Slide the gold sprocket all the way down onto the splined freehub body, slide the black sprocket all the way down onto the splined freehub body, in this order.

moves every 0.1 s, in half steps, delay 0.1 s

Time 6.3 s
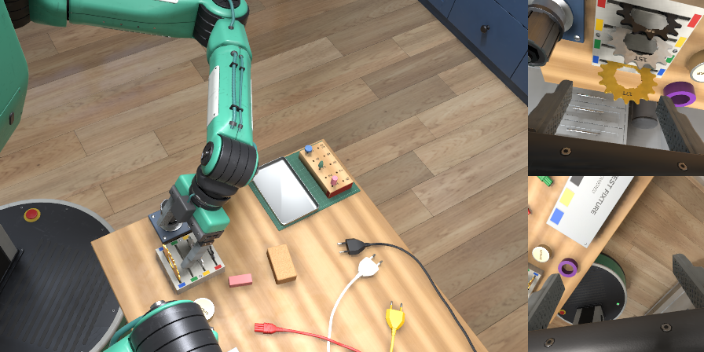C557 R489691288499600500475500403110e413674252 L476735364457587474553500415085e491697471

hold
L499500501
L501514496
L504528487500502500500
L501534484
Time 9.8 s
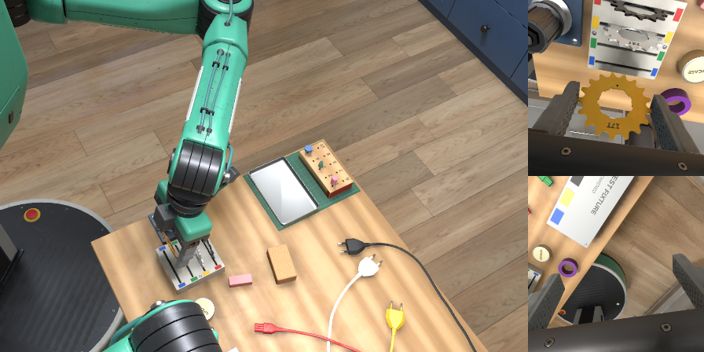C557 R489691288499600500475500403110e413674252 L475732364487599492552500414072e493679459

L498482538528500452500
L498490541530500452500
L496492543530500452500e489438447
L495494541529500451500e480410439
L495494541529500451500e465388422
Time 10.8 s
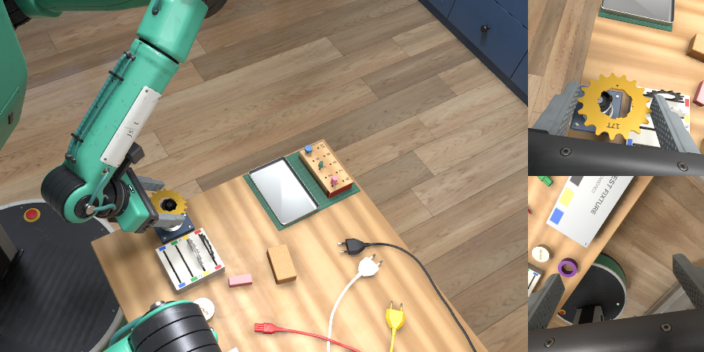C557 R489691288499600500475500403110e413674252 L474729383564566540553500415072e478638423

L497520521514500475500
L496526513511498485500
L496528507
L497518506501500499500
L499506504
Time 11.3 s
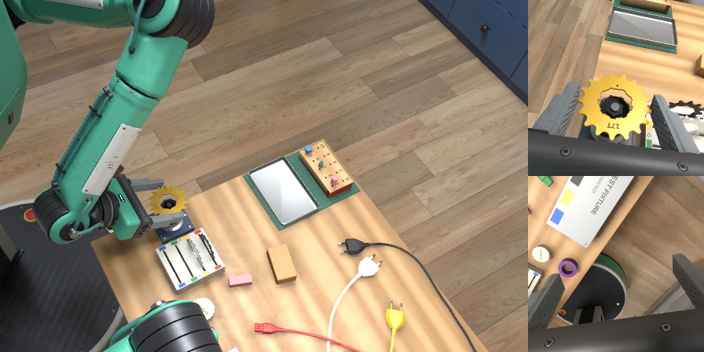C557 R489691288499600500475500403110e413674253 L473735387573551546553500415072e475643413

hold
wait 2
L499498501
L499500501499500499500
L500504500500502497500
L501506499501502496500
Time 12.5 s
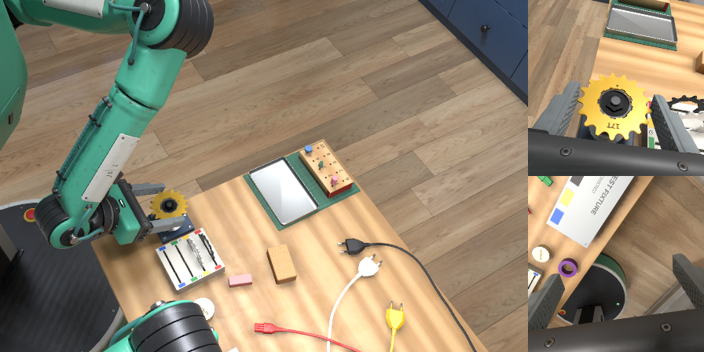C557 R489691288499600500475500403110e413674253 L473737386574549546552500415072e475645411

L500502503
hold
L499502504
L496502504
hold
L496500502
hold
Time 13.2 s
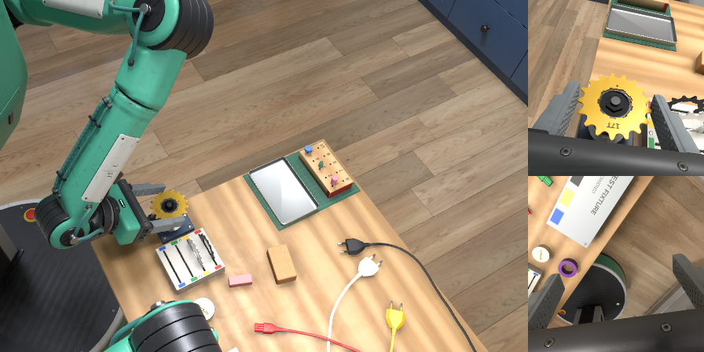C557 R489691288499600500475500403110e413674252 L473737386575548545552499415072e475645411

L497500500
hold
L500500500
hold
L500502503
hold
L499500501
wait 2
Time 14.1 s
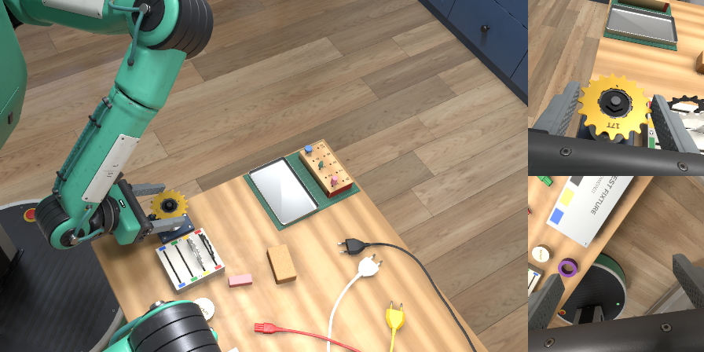C557 R489691288499600500475500403110e413674252 L473738386575548546552500415072e475645411

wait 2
L499500501500500500500
L497500503501500499500
L497500503501500496500
hold
L499500501500500500500
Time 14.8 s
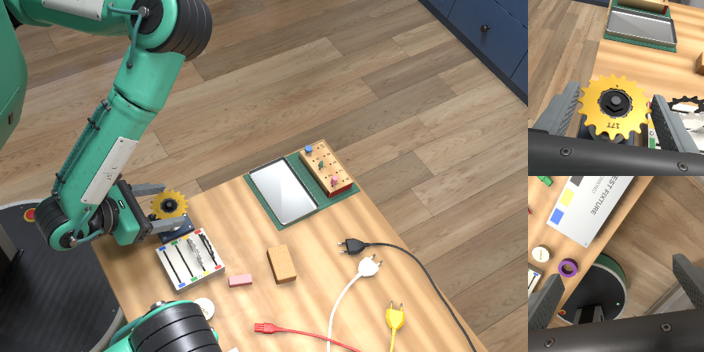C557 R489691288499600500475500403110e413674252 L473738387576546546552499415072e474646410

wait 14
L500500500
L501500501
hold
L500502503
L499500504
hold
L497500503
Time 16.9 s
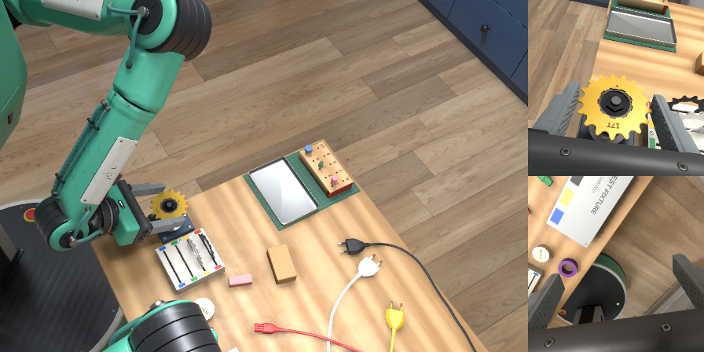C557 R489691288499600500475500403110e413674253 L473738387575547546552500415072e474646410

L497500503501498499500
L499500501
hold
hold
hold
hold
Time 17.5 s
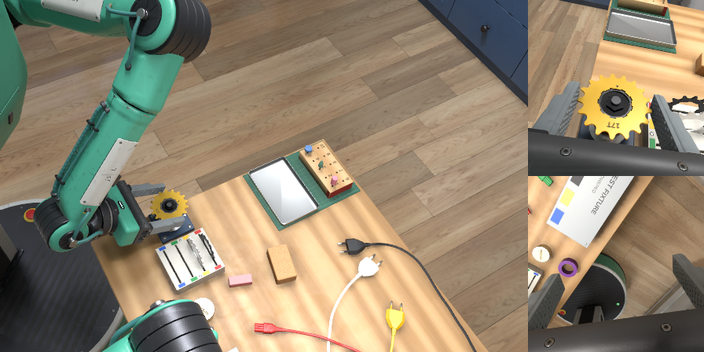C557 R489691288499600500475500403110e413674253 L473738387576546547552500415072e474646410

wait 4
L499502501500500497500
L499500501
hold
hold
L500500500
L501500501
hold
L500500503500498500500
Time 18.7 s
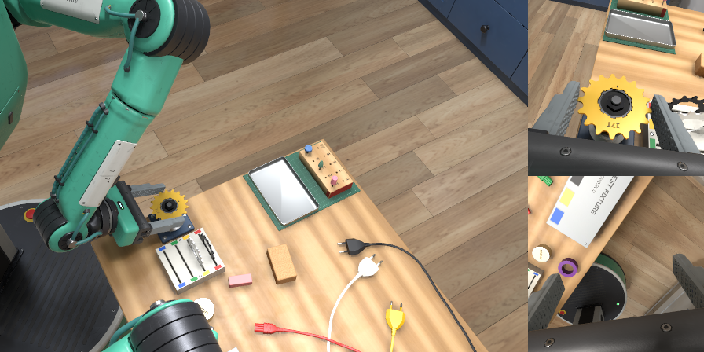C557 R489691288499600500475500403110e413674252 L473738387576545547552500415072e474646409

hold
L499500504
hold
L497502503
L497500500
hold
L500500500
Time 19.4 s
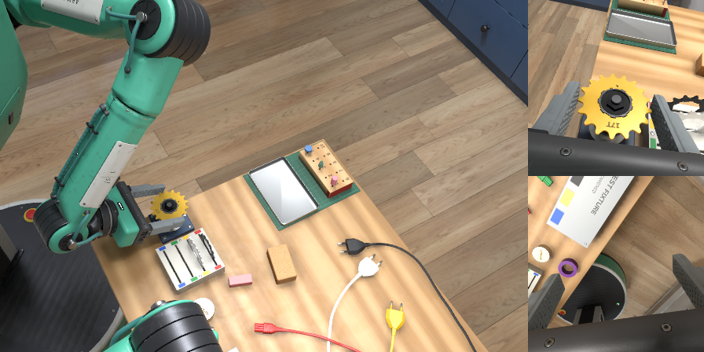C557 R490691288499600500475500403110e413674253 L473738387576545547553500415072e474646409

hold
R499498501 L501500501
hold
L500502503
hold
L500500503
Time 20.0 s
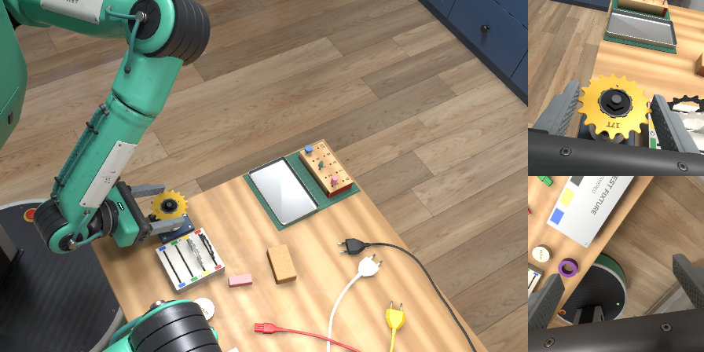C557 R489691288499600500475500403110e413674253 L473738387576545547553500415072e474647409

hold
hold
L499504501
L499510501
L499516501
L499518501
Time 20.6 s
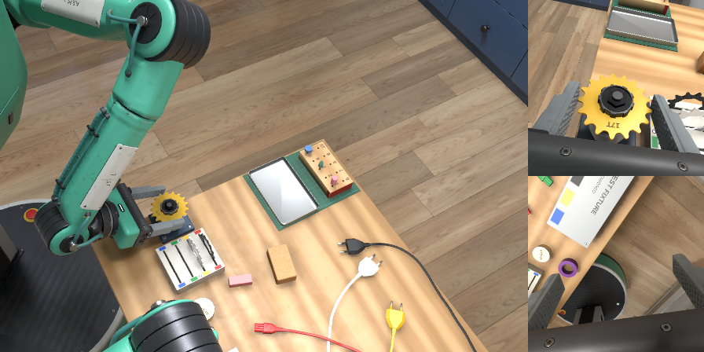C557 R490691288499600500475500403110e413674253 L473740387576545547553500415072e474649408

L499520501
L499522501
L499518501
L499512501
L499506501
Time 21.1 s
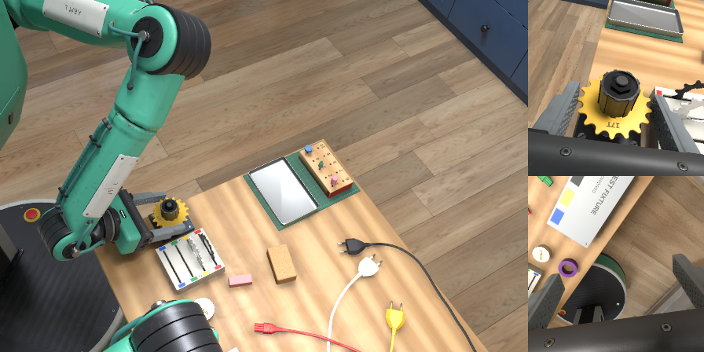C557 R489691288499600500475500403110e413674253 L473746387576545547553500415072e474653406

L499504501
hold
hold
L499500501500500500510
L499500501500500500508
hold
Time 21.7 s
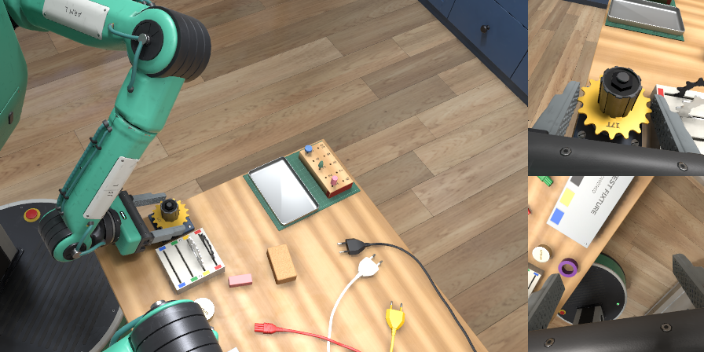C557 R489691288499600500475500403110e413674253 L473746386576545547553500415082e474653406

hold
L499494504
L499476504
L499456501497500503500
L497444500491500516500
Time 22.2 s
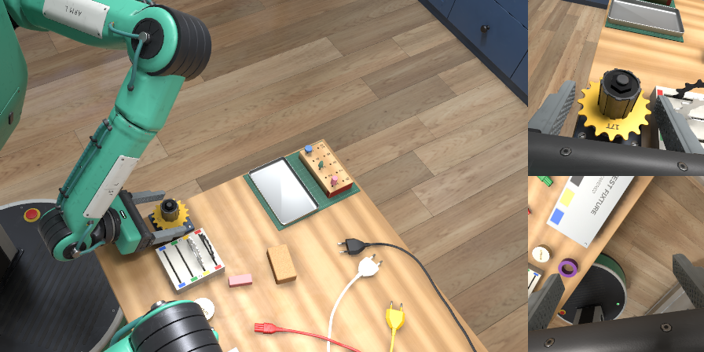C557 R490691288499600500475500403110e413674253 L473743387576545547553500415080e475649408

L500440500483500528500
L508450497476500541500
L518466492471500549500
L528484487470500551500
L535494486470500551497e537518623
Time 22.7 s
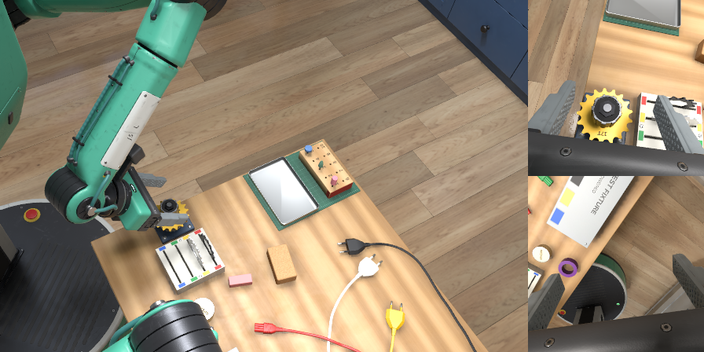C557 R489691288499600500475500403110e413674253 L476731385555576534552500415080e484640439

L536502484470500551500
L535504483467500551497
L535504483467500551500
L537502483468500552497
L535500483470500551500
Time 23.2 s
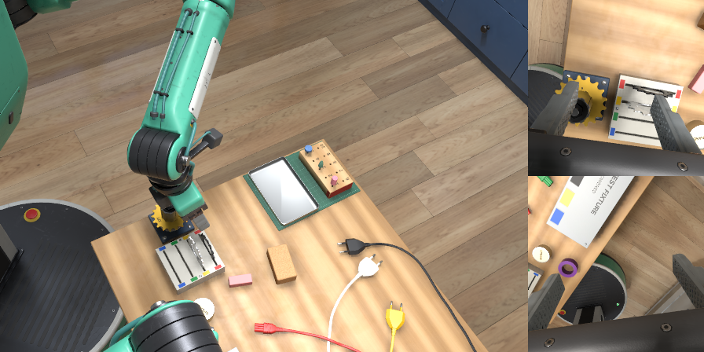C557 R490691288499600500475500403110e413674252 L486731380511599507552500415071e491654467

L533500481470500551500
L532500483471502547500
L529500486475500539500e504558520
L523510486480500531500
L516520485485500522500
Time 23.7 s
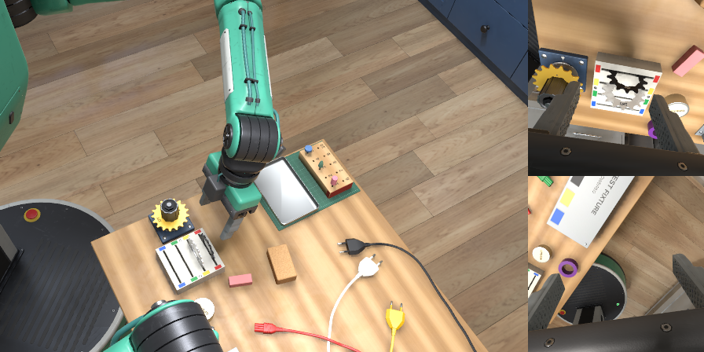C557 R490691288499600500475500403110e413674252 L496732375469593482552500414071e492671475

L508516491492500512500
hold
L497498500
hold
hold
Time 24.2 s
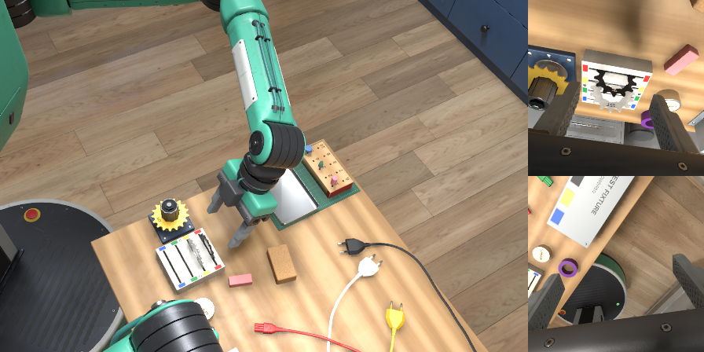C557 R489691288499600500475500403110e413674252 L497734373462590477551500414071e492675475

hold
hold
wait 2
L490514496
L484532494
L481542491
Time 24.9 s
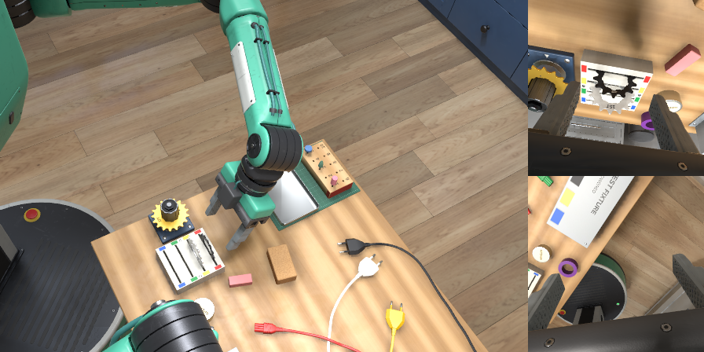C557 R489691288499600500475500403110e413674252 L496738372462590477551500414071e492677474

L481540491e502518483
L481536491
L486528495500500500500
L489520498
L493510499
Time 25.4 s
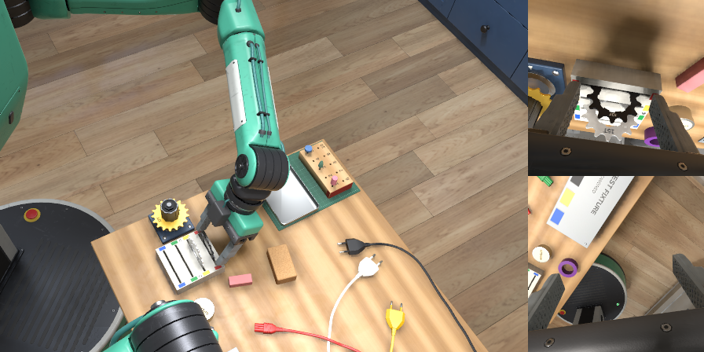C557 R490691288499600500475500403110e413674252 L492747369462590478551500414071e493681471

L496504502
hold
L499500501
L499500501500500500460
L499500501500500500460
L497500500500500500460
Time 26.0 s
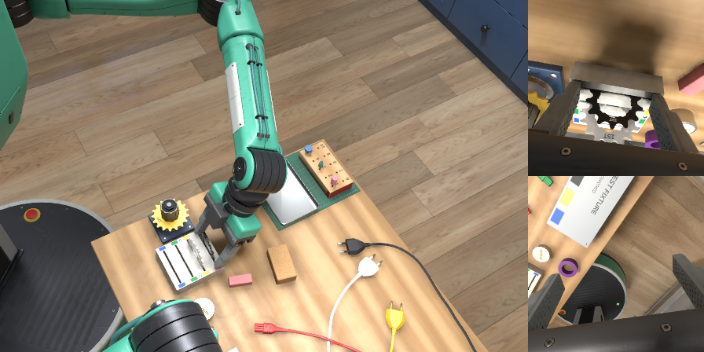C557 R489691288499600500475500403110e413674252 L492748369462590477551500414057e493681471

L496500502500500500490
L497500503500500500490
L497500503500500500490
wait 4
L499486501501500501500
L499470501503500500500
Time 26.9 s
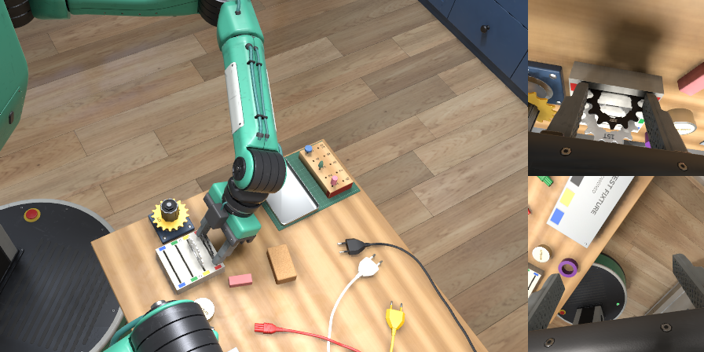C557 R489691288499600500475500403110e413674252 L491748369462590477551500414055e493681471

L499454501504500493500
L496450504508500485500e501450490
L496454507516500474500
L493460510522500464500
L488462513526500456500
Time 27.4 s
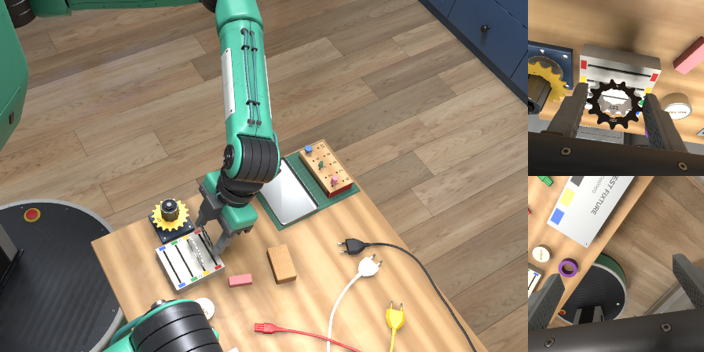C557 R489691288499600500475500403110e413674252 L491737370476596486551501414055e492666468

L484466518528500452500
L480472522529500451500
L476478524529500453500e479420434
L474484525529500453500e475430426
L473488527529500451500
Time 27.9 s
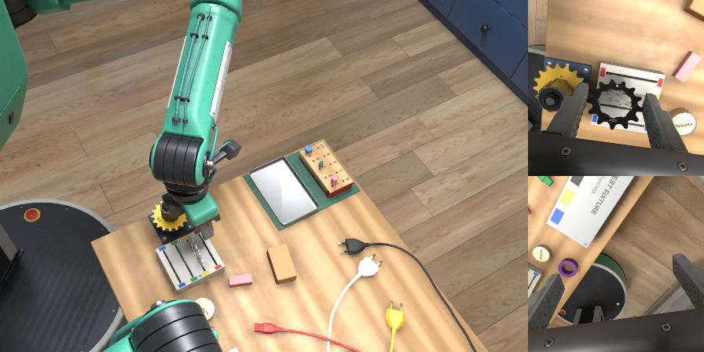C557 R490691288499600500475500403110e413674252 L486729375520597513552501415055e488644453

L472492528529500451500
L472494528530500452500
L470496527528500455500
L471496525526500456500
L475500521524500459500
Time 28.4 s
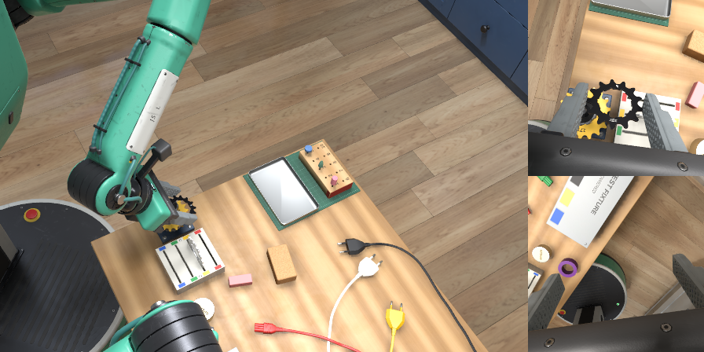C557 R489691288499600500475500403110e413674252 L478728382558572536552501415055e479636428

L478506518521500465500
L481514518518500471500
L484522515514500475500e470522432
L489528509509500484500e481526450
L493528505
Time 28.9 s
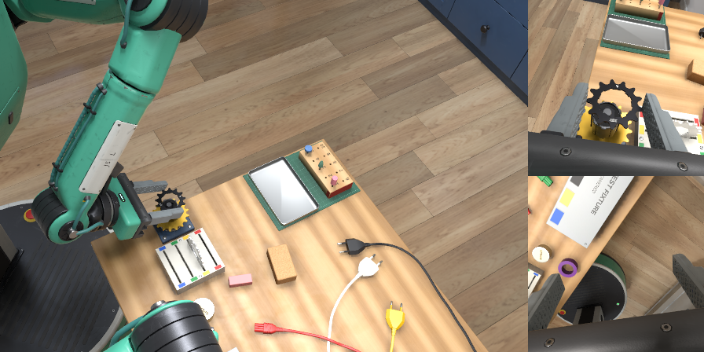C557 R490691288499600500475500403110e413674253 L474732386576545547552500415055e471640408

L496518504
L497506503500500500500
hold
hold
hold
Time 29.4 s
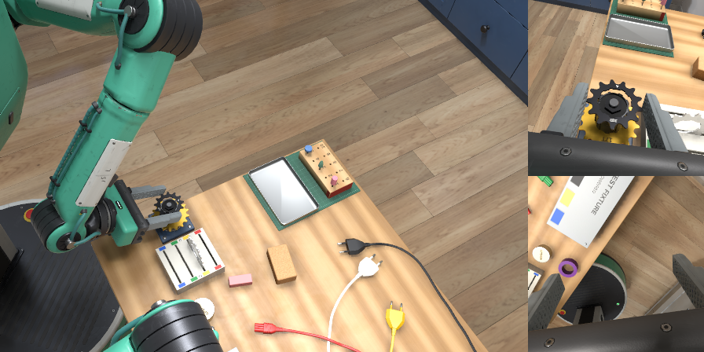C557 R489691288499600500475500403110e413674253 L473736386576544548553501415055e471642407

L499502504499498501500
L499504504497496503500
L499504504497498503500
L497502503
L497502503
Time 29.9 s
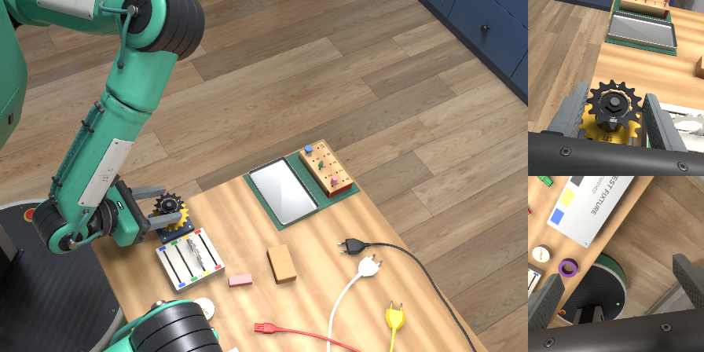C557 R490691288499600500475500403110e413674253 L473736386575546548554501416055e472643408

L499502501
L500502503
hold
L499502504
hold
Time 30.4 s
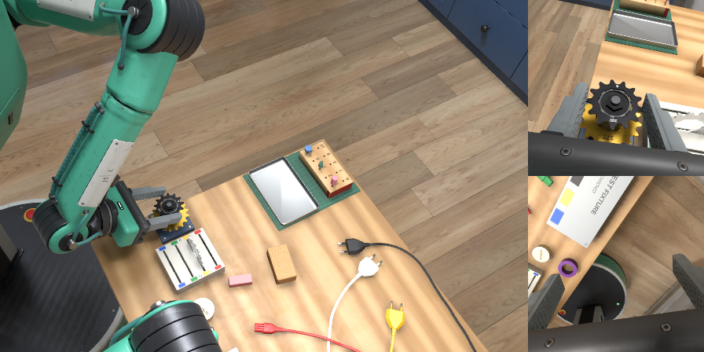C557 R489691288499600500475500403110e413674253 L473737386575545548554501416055e472643408

L497500503
L496500502
hold
L497500500
hold
L500500500
L499502501
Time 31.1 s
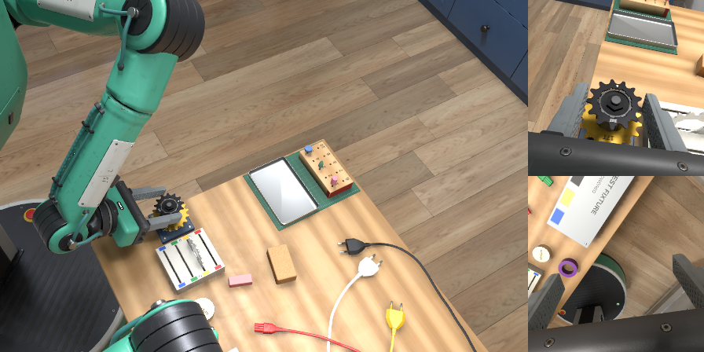C557 R489691288499600500475500403110e413674253 L473737386575545548554501416055e472644408

hold
L499500501
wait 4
L499502501499498501500
L499502501497498503500
hold
L500500503497500503500
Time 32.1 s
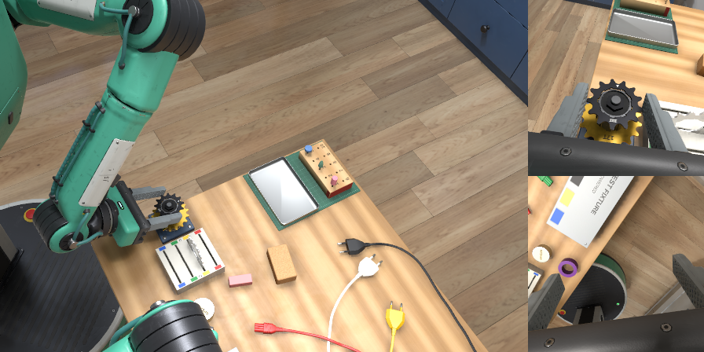C557 R489691288499600500475500403110e413674253 L473737386574546548554501416055e472643408

hold
L500500503
L499500504
hold
L497500503
hold
L497500500
L500500500
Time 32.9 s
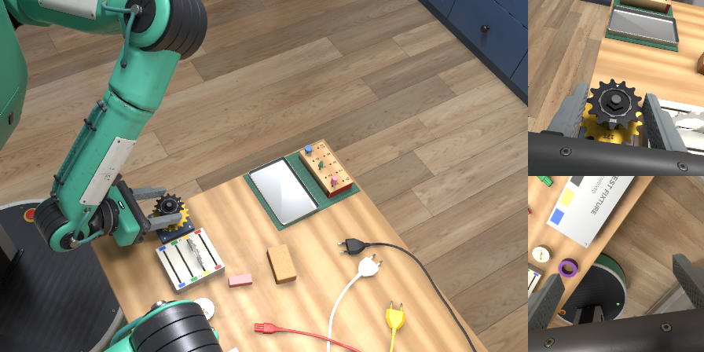C557 R490691288499600500475500403110e413674253 L473738386574547547554501416055e473644409

hold
L501500501
hold
L502500504
L499500504
hold
